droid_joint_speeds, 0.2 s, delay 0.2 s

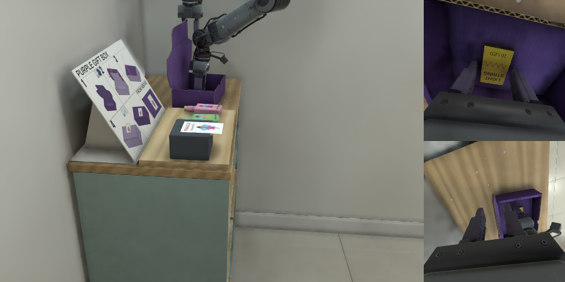R joints 39 -9 -11 50 -32 -89 -56, 602 -64 225, 0 0 -100, -98 -21 0, 36. L joints 23 -12 -20 40 11 -61 25, 507 52 35, 8 2 -100, -21 98 0, 63. Torso joints 728. Base. Camera -179 1496 542, 36 -83 -42, -92 -40 1

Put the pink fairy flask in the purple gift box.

[-0.02, -0.01, 0.00, 0.02, 0.00, -0.01, 0.01, 0.62, -0.41, 0.32, -0.11, 1.09, 0.09, -0.54, -0.07, 0.30, -0.002, 0.000, 0.000, 0.00]
